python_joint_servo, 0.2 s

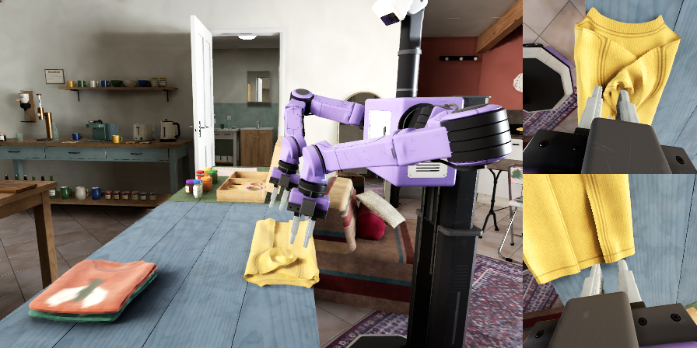R joints 108 24 61 115 -80 -76 29, 457 -30 873, 26 -3 -96, 96 -8 26, 24. L joints 111 80 55 134 -84 -83 161, 414 292 875, 20 -2 -98, 96 -17 20, 24. Torso joints 735. Base. Camera 512 1115 1197, 0 -98 -19, -100 0 0
right.servo_j([1.877, 0.411, 1.060, 2.000, -1.395, -1.322, 0.511])
right.gripper.move(0.024)
left.servo_j([1.931, 1.390, 0.965, 2.341, -1.466, -1.451, 2.809])
left.gripper.move(0.024)
torso.move(0.735)
base.move(0.000, 0.000, 0.000)

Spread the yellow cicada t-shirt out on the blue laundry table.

right.servo_j([1.894, 0.433, 1.128, 1.929, -1.139, -1.380, 0.355])
left.servo_j([1.947, 1.365, 1.054, 2.269, -1.206, -1.613, 2.638])
